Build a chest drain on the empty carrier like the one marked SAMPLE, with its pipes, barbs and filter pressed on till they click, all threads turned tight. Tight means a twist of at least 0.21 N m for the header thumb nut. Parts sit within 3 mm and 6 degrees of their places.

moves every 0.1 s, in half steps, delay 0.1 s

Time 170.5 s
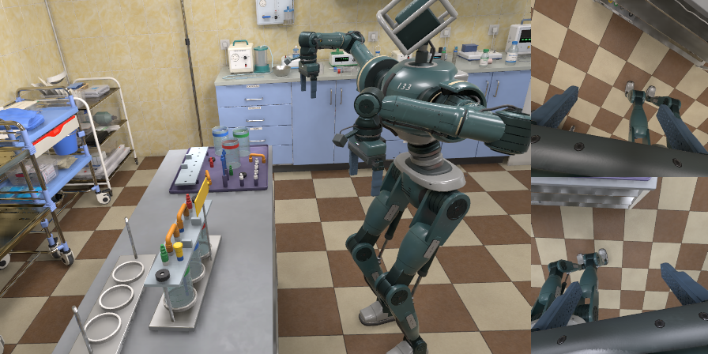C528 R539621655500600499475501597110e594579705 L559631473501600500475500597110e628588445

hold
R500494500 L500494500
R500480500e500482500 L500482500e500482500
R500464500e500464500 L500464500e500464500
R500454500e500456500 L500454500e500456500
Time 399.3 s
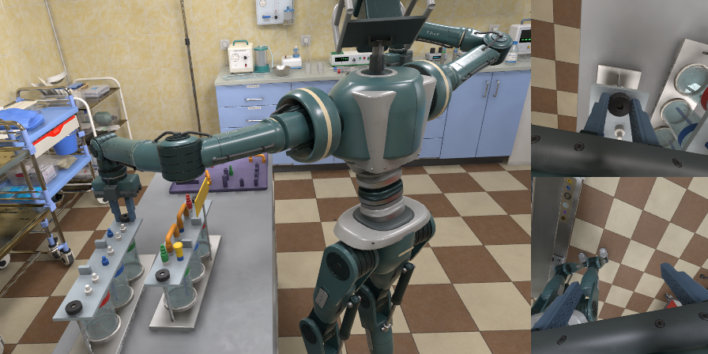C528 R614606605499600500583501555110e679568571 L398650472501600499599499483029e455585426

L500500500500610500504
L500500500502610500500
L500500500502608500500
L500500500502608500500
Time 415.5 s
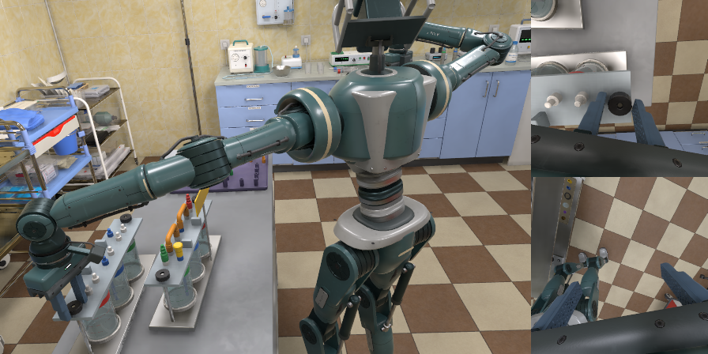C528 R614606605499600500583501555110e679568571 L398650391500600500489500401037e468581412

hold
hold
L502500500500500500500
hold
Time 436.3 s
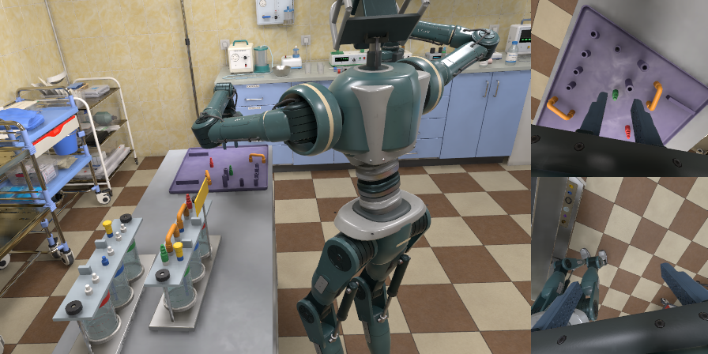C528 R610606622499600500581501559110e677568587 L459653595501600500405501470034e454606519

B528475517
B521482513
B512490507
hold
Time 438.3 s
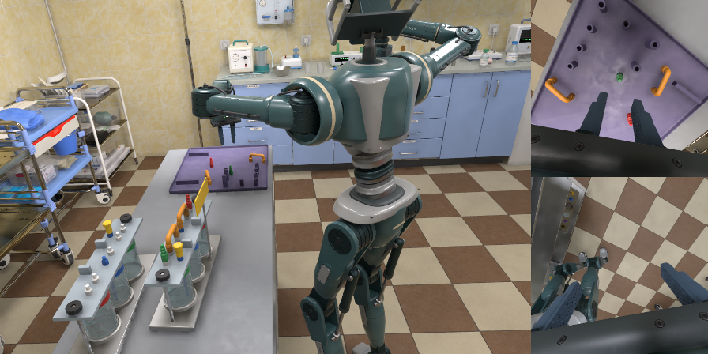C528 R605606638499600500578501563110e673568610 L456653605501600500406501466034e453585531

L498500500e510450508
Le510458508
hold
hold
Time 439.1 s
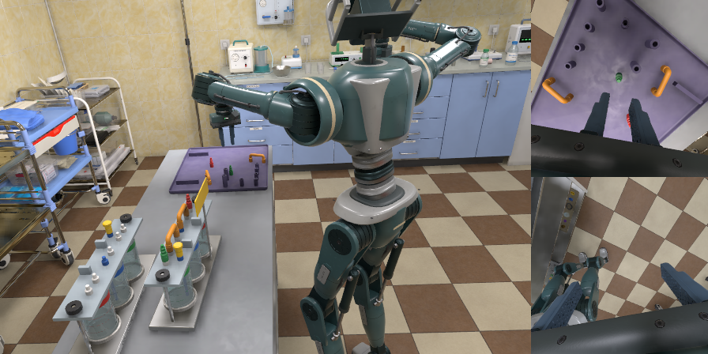C528 R605606638499600500578501563110e673568610 L456656605500600500406500466028e455578533

L500574502498500500500
L500564502
L500546502
L500524502
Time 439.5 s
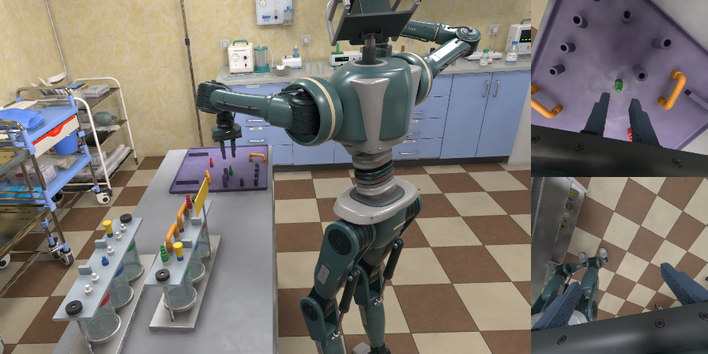C528 R605606638499600500578501563110e673568610 L455670606500600499406500465028e456586536

hold
hold
hold
L500518498
L502538498
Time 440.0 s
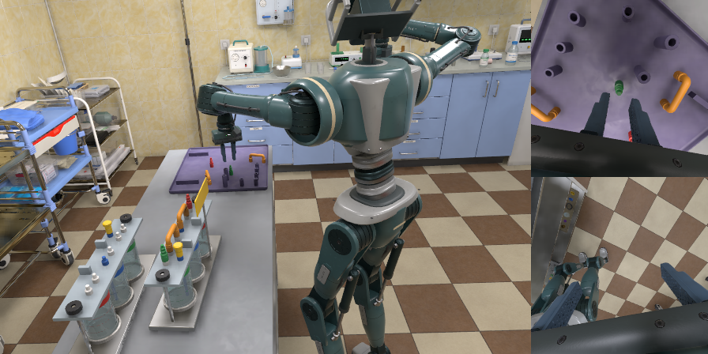C528 R605606638499600500578501563110e673568610 L456673606500600499406500466028e456588537

L502552498
L502552500
L502548500
L500538500
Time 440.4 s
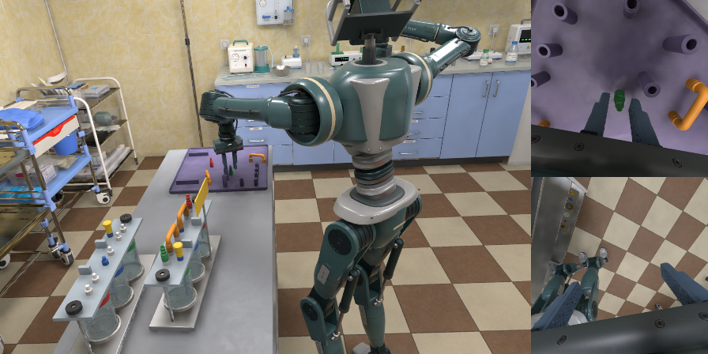C528 R605606638499600500578501563110e673568610 L456683605500600499406500466028e457593538

L498522500
L500508500
hold
hold
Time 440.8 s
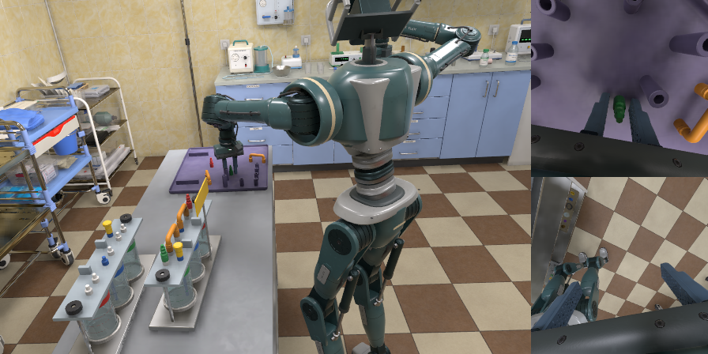C528 R605606638499600500578501563110e673568610 L456687605500600499406500466028e458597539

L500500500500500500472
hold
hold
hold
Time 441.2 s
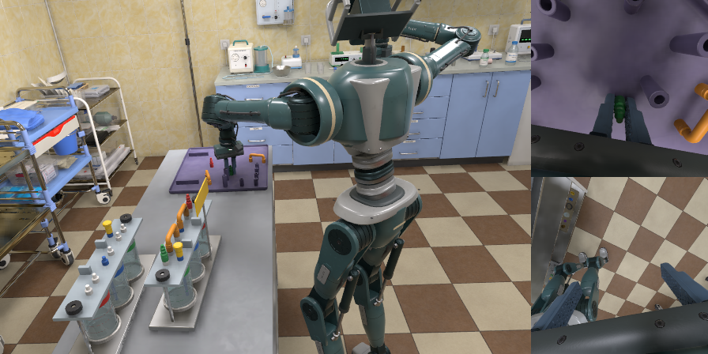C528 R605606638499600500578501563110e673568610 L456687605500600499406500466015e458597539

L500498500
L500490500
L500476498
L496448490e486460482
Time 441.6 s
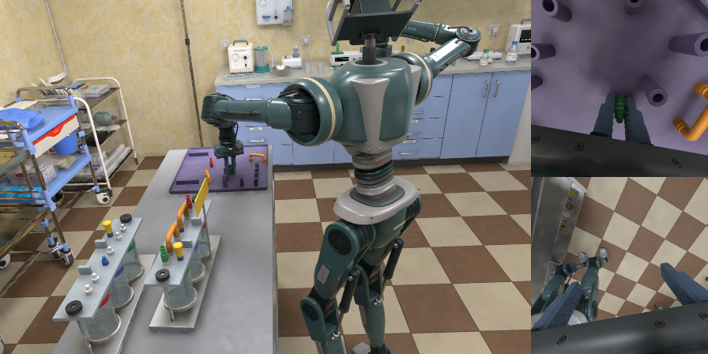C528 R605606638499600500578501563110e673568610 L456685605500600499406500466015e458595539

L490422478500502500500e478444468
L484412458500504500500e472436448
Re500496498 L478418438500506500500e468442430
L472430422498508498500
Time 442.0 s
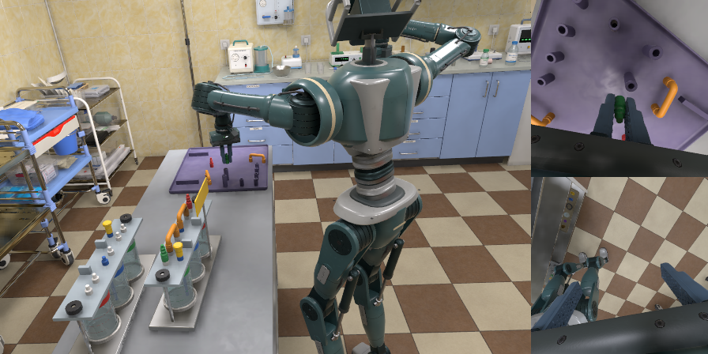C528 R605606638499600500578501563110e673568610 L453669599499600500405499468015e453585532

L467438416498512498500
L465450410498514500500
L463456406500514500500
L461464404500516498500
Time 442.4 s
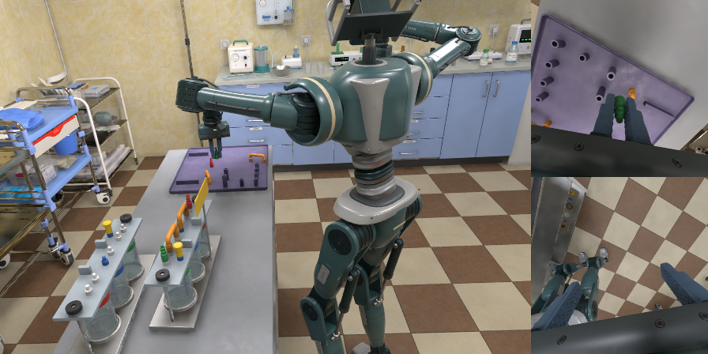C528 R605606638499600499578501563110e673568610 L446656580500600500403500476015e447577512

L461468402498518498500
L461470400498518500500
L461474402498518500500
L461476400498520500500e515510406
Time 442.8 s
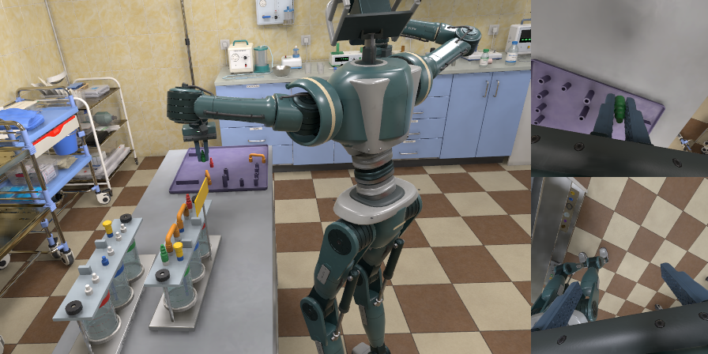C528 R605606638499600499578501563110e673568610 L438649558500600500401500489015e446576489

L461478400500522500500e521514408
L461482400500522500500e527520408
L459484400500522500500
L459484398498522500500
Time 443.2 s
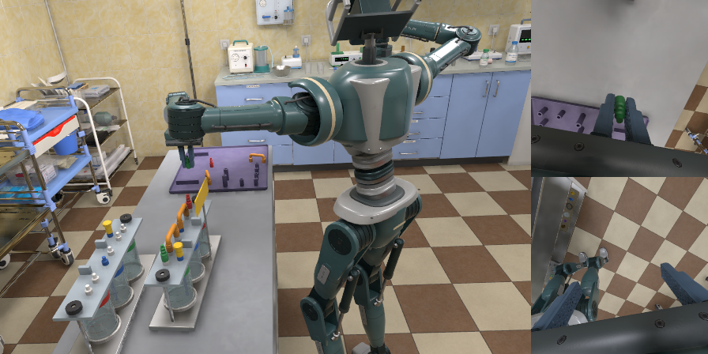C528 R605606638499600500578501563110e673568610 L429644536500600500400500506015e451580468

L459484398498522500500
L459484400498520500500
L459484400500520500500
L459486400500520500500
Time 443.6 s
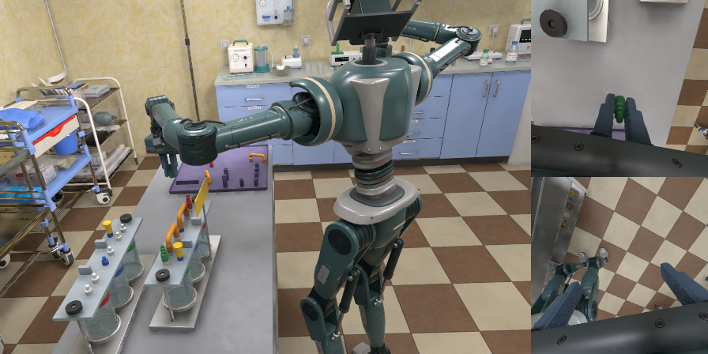C528 R605606638499600500578501563110e673568610 L420640514501600500402501522015e459588452

L459488398498520500500
L459488398498520502500
L459490398500520502500e526528476
L459492398500518500500e518522484
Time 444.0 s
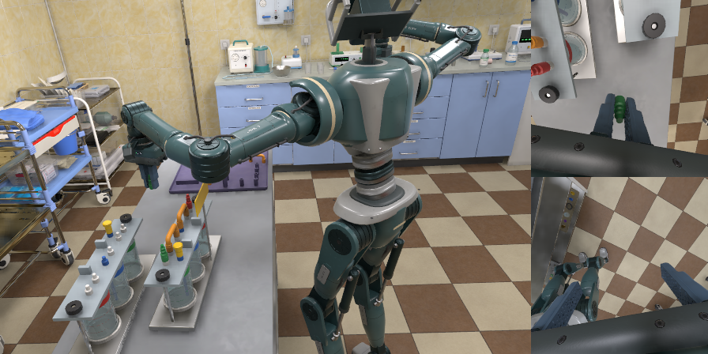C528 R605606638499600500578501563110e673568610 L411638491500600500407500536015e466594443

L459496400498516500500e516516488
L459502400498514500500
L461508404498512502500
L470520426498508502500
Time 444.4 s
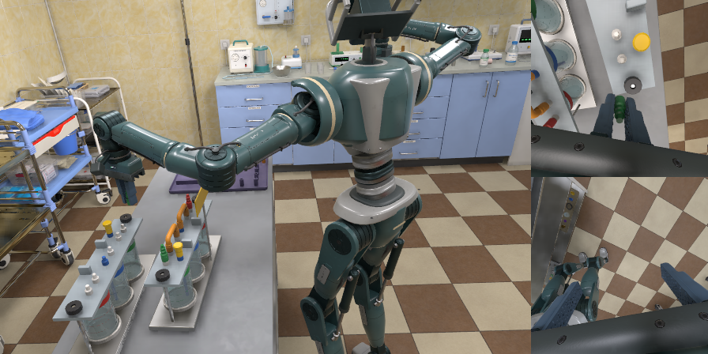C528 R605606638499600500578501563110e673568610 L402638467501600500412501547015e470598440

L480526452498506502500
L488518478
L496506494
L500500500500500500500
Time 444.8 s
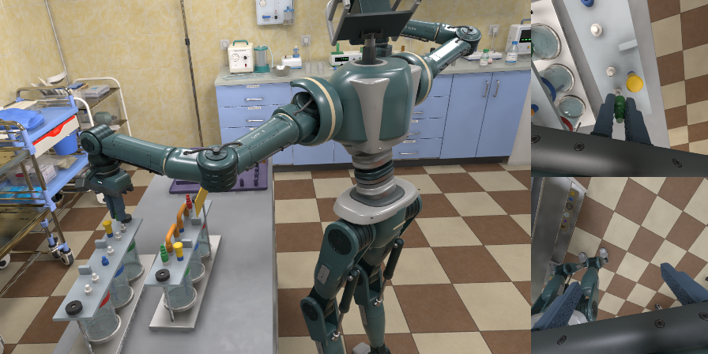C528 R605606638499600500578501563110e673568610 L399641460500600499413501550015e470598440

hold
hold
L500504502
L502510502
L504512502
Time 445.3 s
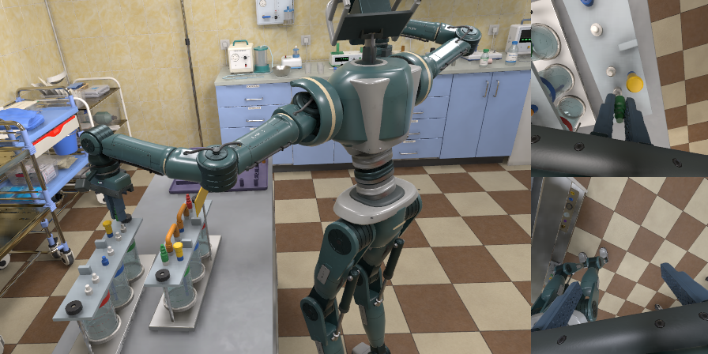C528 R605606638499600500578501563110e673568610 L399642460500600499413501550015e470598440

L504510500
L504510500502500498500
L502512500
L500512500500500500500
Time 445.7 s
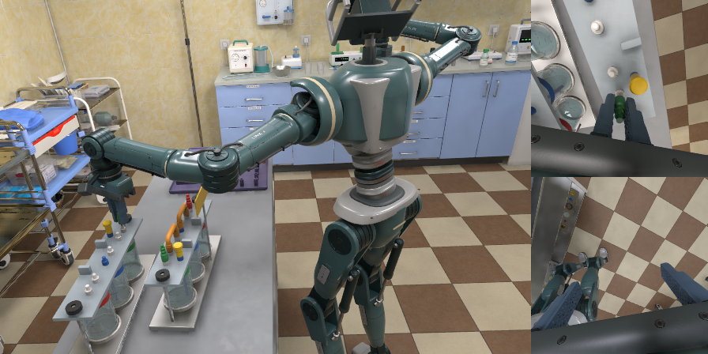C528 R605606638499600500578501563110e673568610 L400645460501600500413501550015e471599439

L500510500
L500510500
L500512500
L500512500
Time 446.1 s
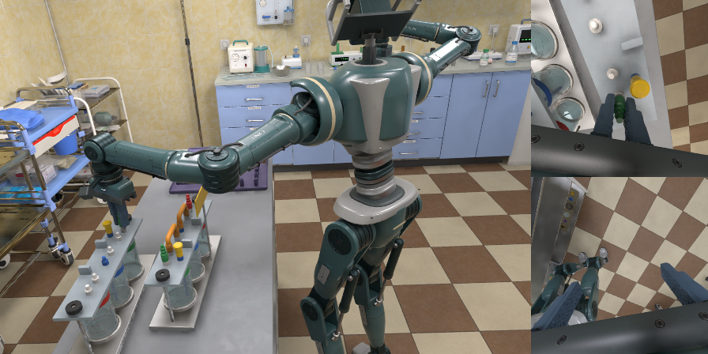C528 R605606638499600500578501563110e673568610 L400647460501600500413501550015e471599439

hold
hold
hold
L500512500e502508500
L500520500e498510502
